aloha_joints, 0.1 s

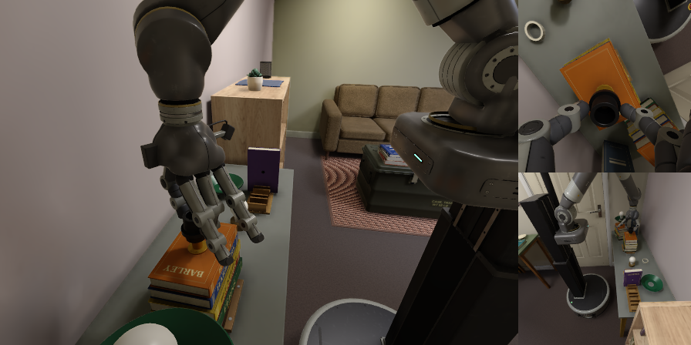R joints 6 39 35 106 -44 52 -115, 553 199 233, 0 0 -100, -85 53 0, 44, tips 0 -34 176, 30 123 158, 0 32 178, -30 118 162. Torso joints 902. Base. Camera 385 532 510, 13 -88 -46, -99 -16 2
[0.105, 0.674, 0.619, 1.857, -0.776, 0.907, -2.015, 0.29, 0.000, -0.034, 0.176, 0.030, 0.123, 0.158, 0.000, 0.032, 0.178, -0.030, 0.118, 0.162, 0.902, 0.000, 0.000, 0.000]

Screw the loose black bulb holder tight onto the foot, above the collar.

[0.151, 0.701, 0.686, 1.853, -0.851, 0.938, -2.353, 0.27, 0.000, -0.032, 0.176, 0.030, 0.125, 0.156, 0.000, 0.030, 0.178, -0.030, 0.124, 0.158, 0.902, 0.000, 0.000, 0.000]
